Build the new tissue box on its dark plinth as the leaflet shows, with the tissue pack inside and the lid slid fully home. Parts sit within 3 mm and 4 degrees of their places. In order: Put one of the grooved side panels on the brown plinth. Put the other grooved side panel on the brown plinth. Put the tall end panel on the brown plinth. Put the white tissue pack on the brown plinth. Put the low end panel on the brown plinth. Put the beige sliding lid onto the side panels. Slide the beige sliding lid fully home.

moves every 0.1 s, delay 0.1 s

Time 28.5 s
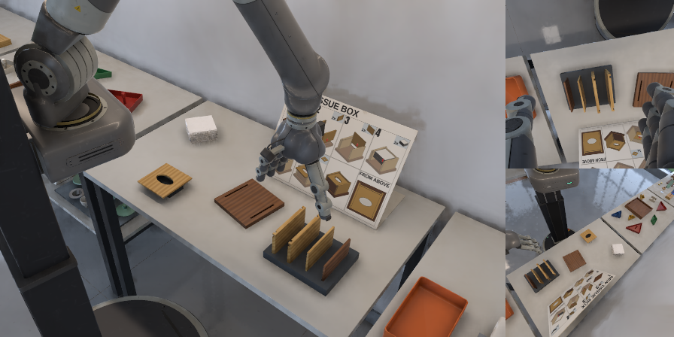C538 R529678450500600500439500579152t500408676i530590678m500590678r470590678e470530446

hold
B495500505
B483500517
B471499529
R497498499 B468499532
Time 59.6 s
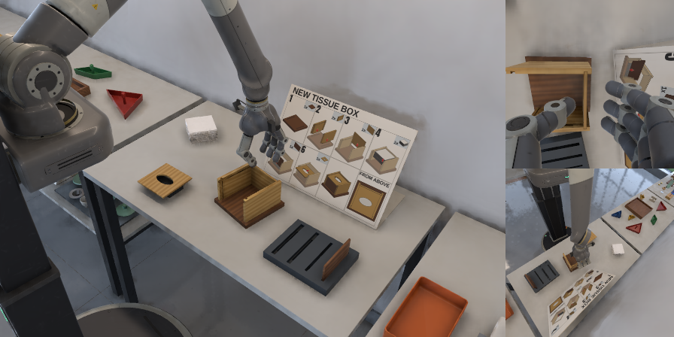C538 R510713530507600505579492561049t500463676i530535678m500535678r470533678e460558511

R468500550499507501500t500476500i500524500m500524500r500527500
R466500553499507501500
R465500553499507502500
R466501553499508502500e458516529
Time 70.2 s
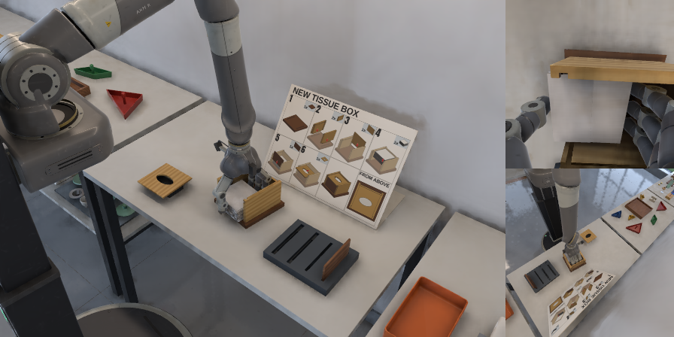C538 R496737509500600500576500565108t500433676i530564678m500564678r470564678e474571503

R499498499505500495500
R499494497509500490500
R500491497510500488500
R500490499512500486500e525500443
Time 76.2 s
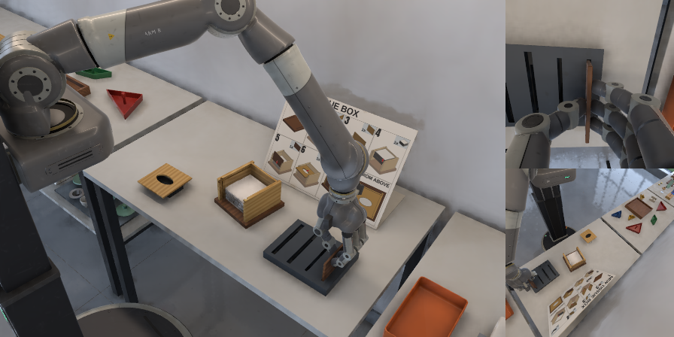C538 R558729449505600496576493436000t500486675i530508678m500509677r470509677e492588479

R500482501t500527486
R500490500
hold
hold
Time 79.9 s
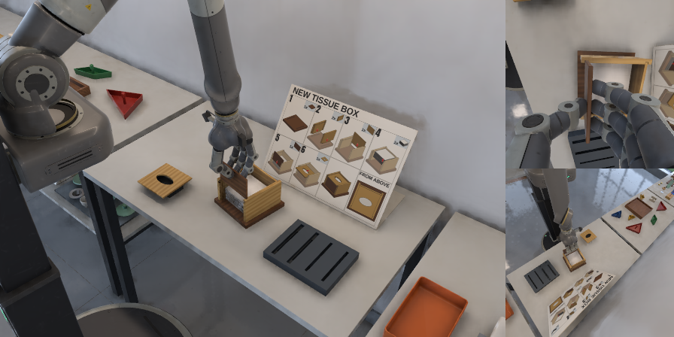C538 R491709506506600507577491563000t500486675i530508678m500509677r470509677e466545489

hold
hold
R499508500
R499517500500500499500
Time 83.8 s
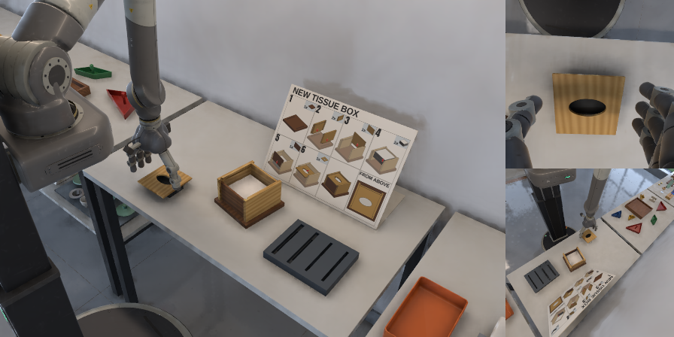C538 R432733532498600501423498564138t500418676i530579678m500579678r470580678e435564531

R500500500
hold
hold
R501504500
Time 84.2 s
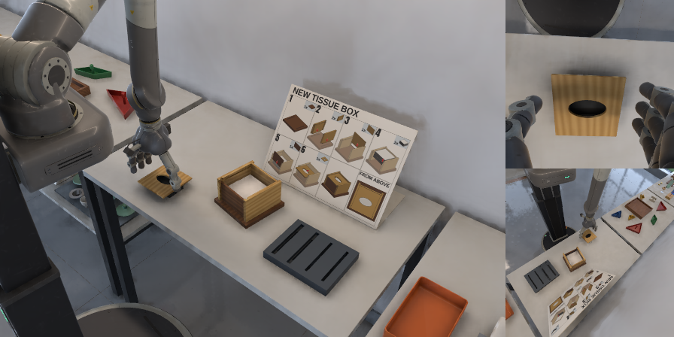C538 R432733532498600502424498565138t500418676i530579678m500579678r470580678e435565532

R501508500
R501511500
R500513500500499500500
R500513500
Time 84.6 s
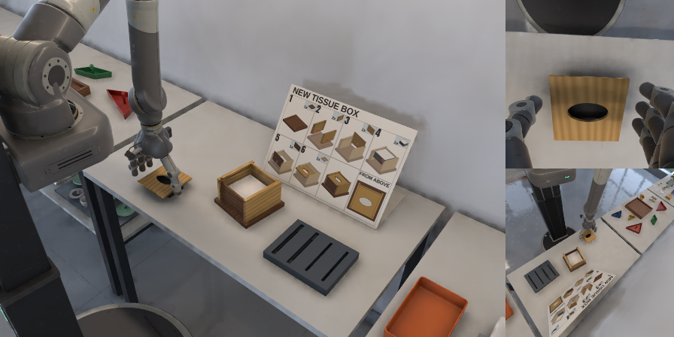C538 R432737532498600501424498564138t500418676i530579678m500579678r470580678e436568533

R500510500
R500505500
hold
hold
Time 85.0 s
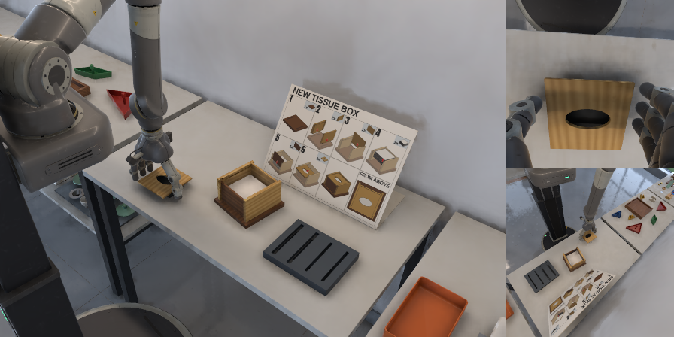C538 R432740532498600501423498564138t500418676i530579678m500579678r470580678e436572535

Rt500505500i500495500m500495500r500496500
Rt500513500i500487500m500487500r500488500
hold
Rt500509500i500487500m500488500r500489500
Rt500501500i500499500m500494500r500490500
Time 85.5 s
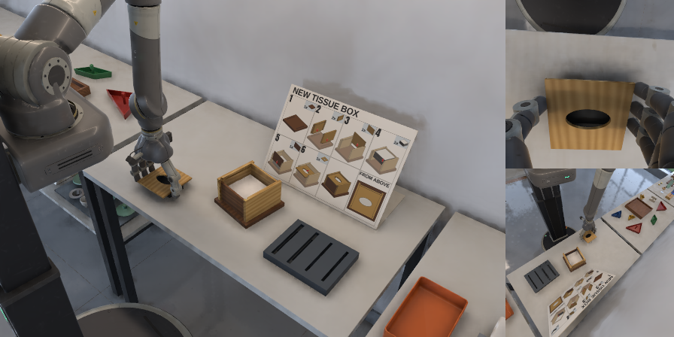C538 R432740532498600501423498564119t500427676i530569678m500569678r470571678e436572535

Rt500496501i500499501m500499501r500501500
Rt500501502i500498501m500499501
Rt500506502i500496501m500499501r500502500
R500499500t500510501i500492500m500493500r500494500
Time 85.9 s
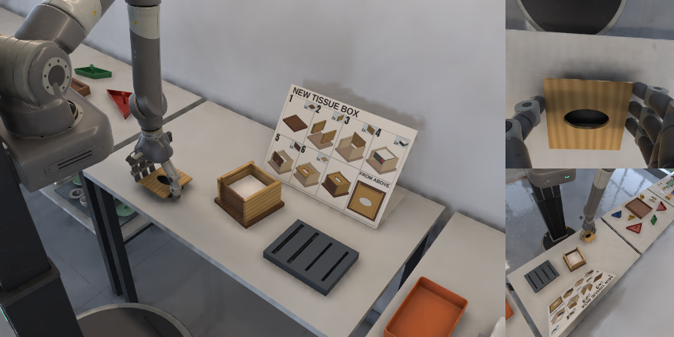C538 R432740532498600501423498564119t500424676i530567678m500567678r470568678e436572535

R500492500m500493500
R500484500i500492500m500492500
R500481500
R500484499t500509501
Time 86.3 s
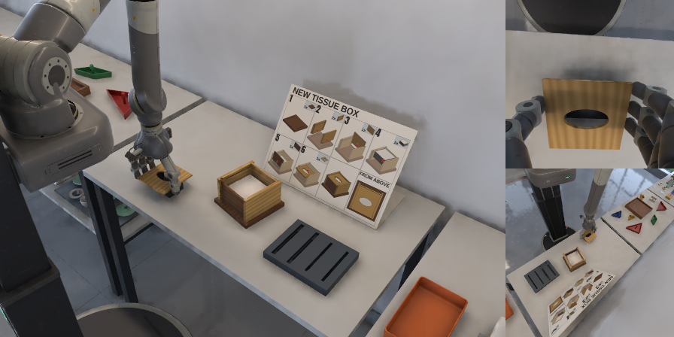C538 R432736532498600502423498564116t500426676i530565678m500565678r470565678e436569533

R500491500r500497500
hold
hold
hold
R501488500
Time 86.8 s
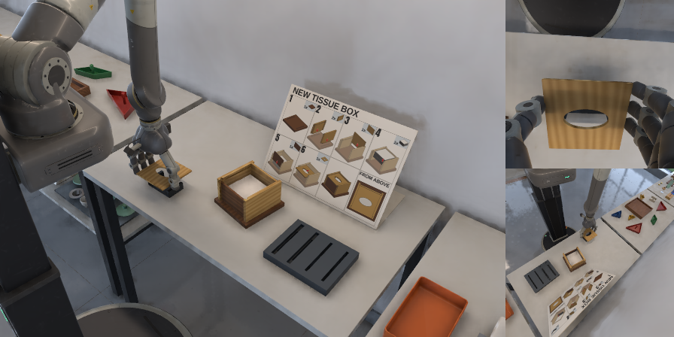C538 R432732532498600502423498564116t500426676i530565678m500565678r470565678e435564531

R501475499
R505469493500501500500
R511470487500502500500
R519480478500503500500
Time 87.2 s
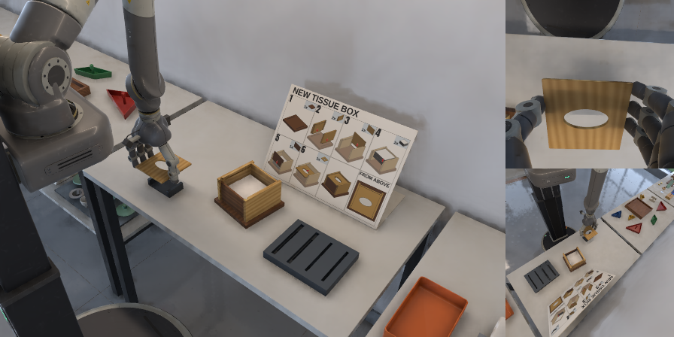C538 R433723531498600502423498564116t500426676i530565678m500565678r470565678e435556526

R526491469500503500500
R531497463500504500500
R534499459500505500500
R535500458500505500500
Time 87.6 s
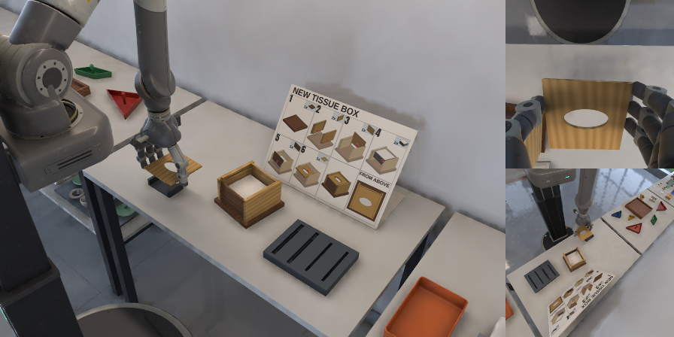C538 R444718518499600502427498568116t500426676i530565678m500565678r470565678e445550516

R535500458500505499500
R534500458500505499500
R532501461500505499500
R529505469500504499500
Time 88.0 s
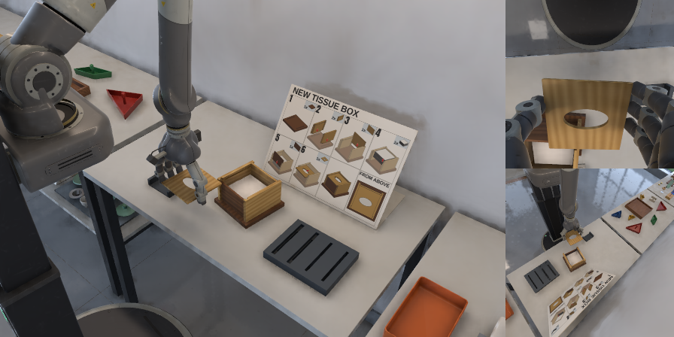C538 R459718499499600503432498573116t500426676i530565678m500565678r470565678e461550502

R524510479500503500500
R516515491
R510517500e512517500
R504511503
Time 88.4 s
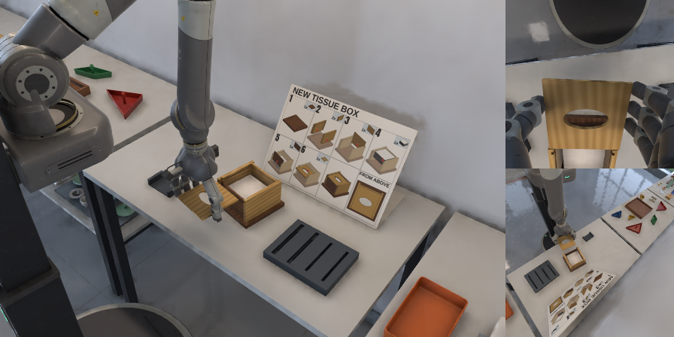C538 R469721489499600503436497577116t500426676i530565678m500565678r470565678e471554492

R501504502
hold
hold
R503500502
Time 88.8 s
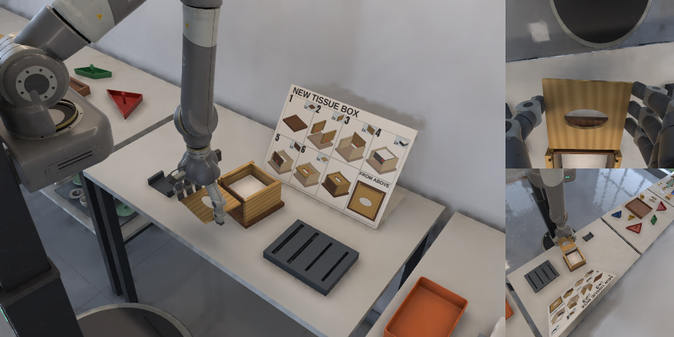C538 R471725490500600503436498576116t500426676i530565678m500565678r470565678e473557493

R506500504
R506500504
R504500503
R503500502
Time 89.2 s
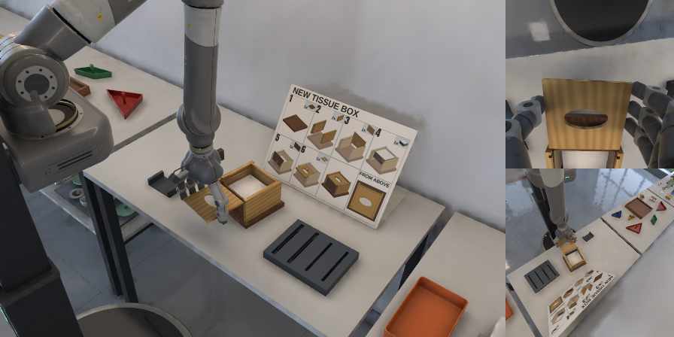C538 R473725491500600503436498576116t500426676i530565678m500565678r470565678e473557493

R503500502
R502500502
hold
hold
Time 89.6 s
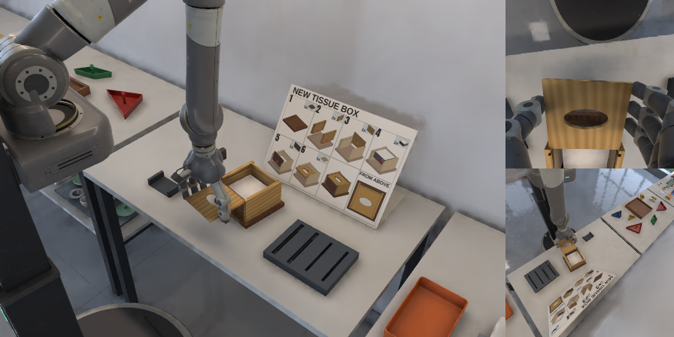C538 R474726492500600503436498576116t500426676i530565678m500565678r470565678e474558493

hold
R505499505
R511499509
R512500510
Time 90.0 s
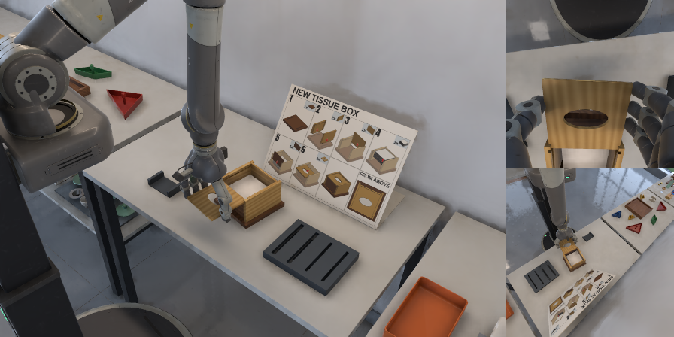C538 R475725494500600503436498576116t500426676i530565678m500565678r470565678e473557493

R511500509
R506499506
R502499502501500500500
hold
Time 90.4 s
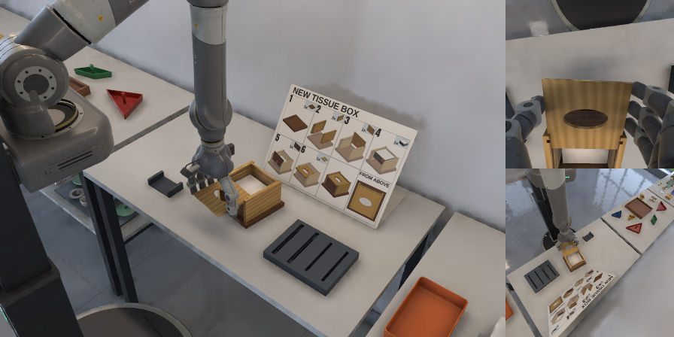C538 R479725497500600503436498576116t500426676i530565678m500565678r470565678e474558492

hold
R500500500t500507501i500496500m500496500r500498500
R501500501t500502500i500499500m500499500r500499500
Rt500499500i500501500m500501500r500501500
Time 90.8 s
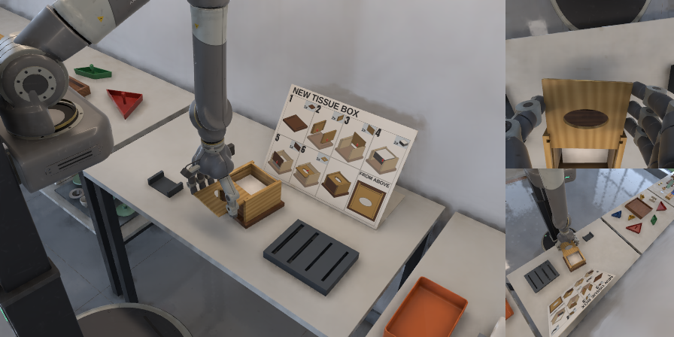C538 R479725497500600503436497576116t500425676i530565678m500565678r470565678e475558491

R501500501t500498500i500502500m500502500r500502500
Rt500497500i500503500m500503500r500504500
R498500498t500496500i500504500m500505500r500505500
R490499491t500491500i500513500m500513500r500513500
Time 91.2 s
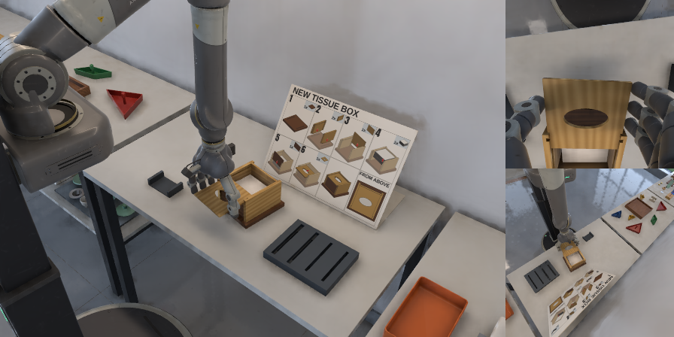C538 R479725497500600503436497576121t500423676i530567678m500567678r470568678e475558491

R481499485t500493500i500514500m500514500r500513500
R474500481
R470500482t500499500
R468500496t500501500m500501500
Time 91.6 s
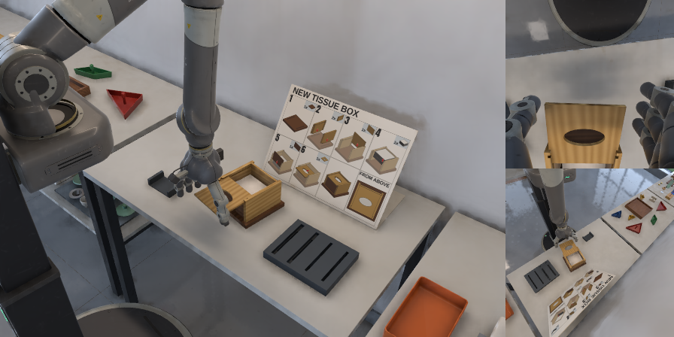C538 R470725491500600504436497576142t500415676i530581678m500581678r470581678e473557492

R469500512
R471500523
R475500528
R486500524
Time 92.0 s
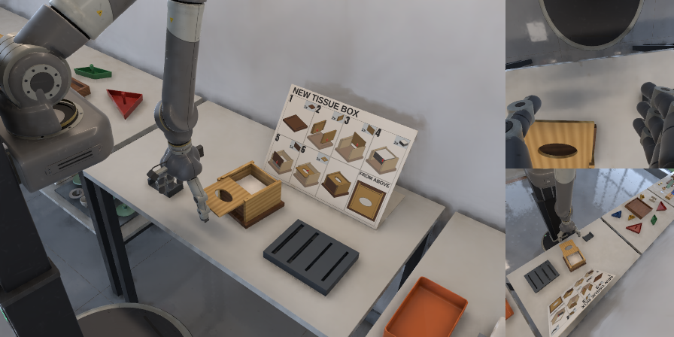C538 R459725495500600504436497577142t500416676i530581678m500581678r470581678e466558504

R498500519
R508500515
R514500513
R518499514
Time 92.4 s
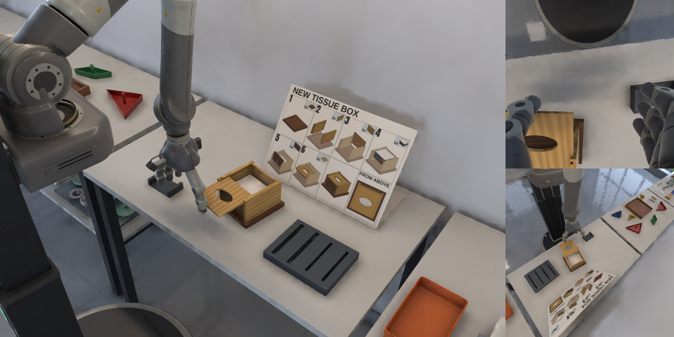C538 R457725505500600503436497577142t500416676i530581678m500581678r470581678e461558509

R521499518
R522500519
R522500518
R521500517
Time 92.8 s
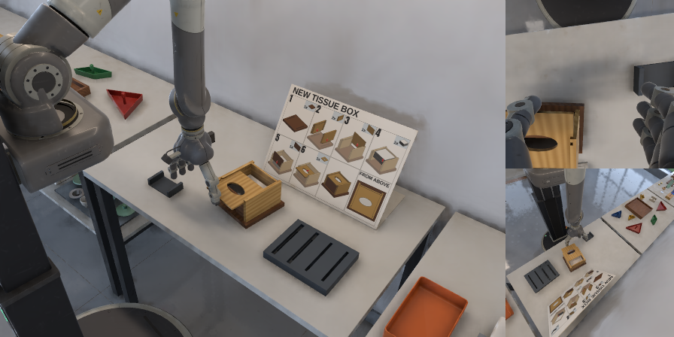C538 R466725512500600503436497576142t500416676i530581678m500581678r470581678e463557507

R520500516
R514500512
R508500507
hold
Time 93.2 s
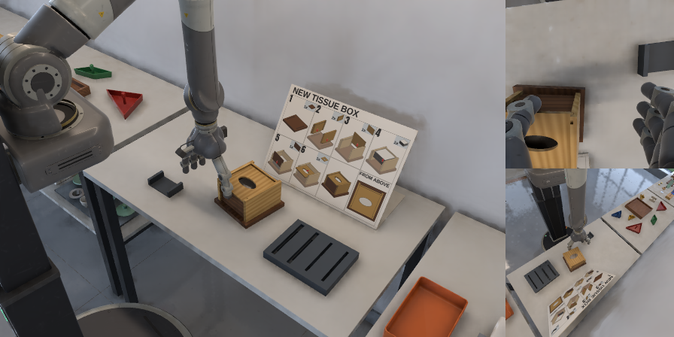C538 R473725518499600503436497576142t500416676i530581678m500581678r470581678e466558505

hold
hold
hold
R492493494
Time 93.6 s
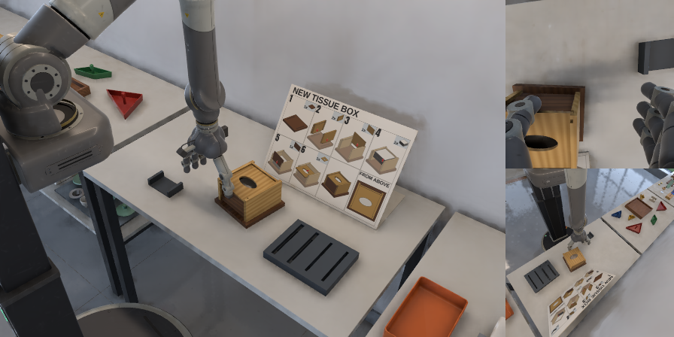C538 R474725519500600503436497577142t500416676i530581678m500581678r470581678e466558505

R485485487
R482473484
R482463484
R481455484
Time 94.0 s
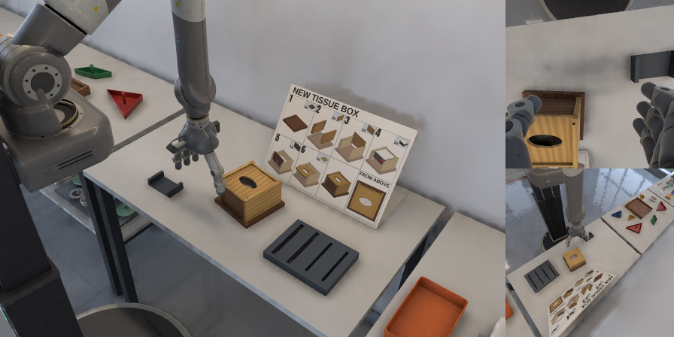C538 R468716513500600504436497576142t500416676i530581678m500581678r470581678e462551502

R481454484
R485462487
R490474491
R495488496
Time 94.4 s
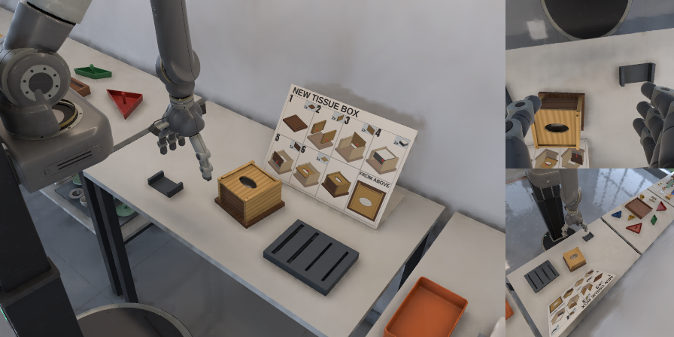C538 R460698507500600504436497576142t500416676i530581678m500581678r470581678e451533491

R499497499
R500500500
hold
hold
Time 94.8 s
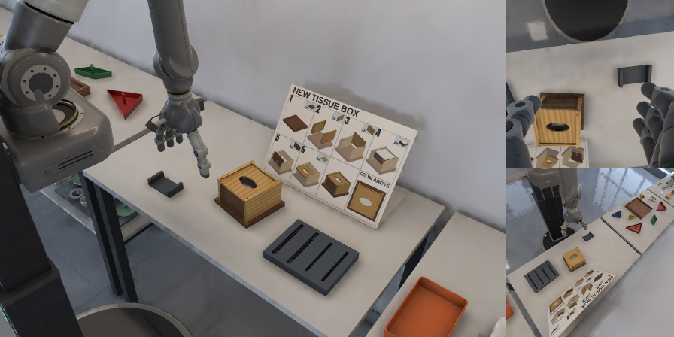C538 R460696507500600504436497576142t500416676i530581678m500581678r470581678e449530488

hold
hold
hold
hold
